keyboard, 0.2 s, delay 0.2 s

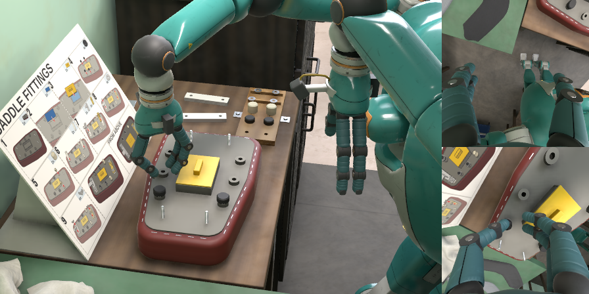R -99 799 1118, 4 100 2, 85 -4 52, 21, tips 0 -19 144, 12 19 146, -12 19 145. L 185 622 908, 0 100 0, -6 0 100, 126, tips 0 75 145, 12 -74 147, -12 -74 147. Base. Camera 912, 1 56 83, 100 -1 0

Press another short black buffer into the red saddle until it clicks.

R> d17 r3 w50 e1 z6 thumb 0 -1 0
